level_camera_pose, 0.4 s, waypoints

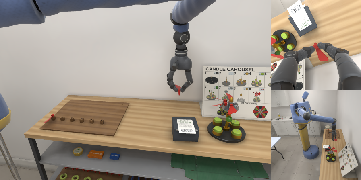R 215 423 935, 2 100 1, -80 2 60, 25, tips 0 -13 176, 15 14 177, -15 54 178. Base. Camera 638, -2 41 91, 100 5 0
R554606484502600501420502560025t500500500i500500500m500500500 B500500500

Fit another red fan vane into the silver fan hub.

R582601481504600501459501591022t500502499i500498499
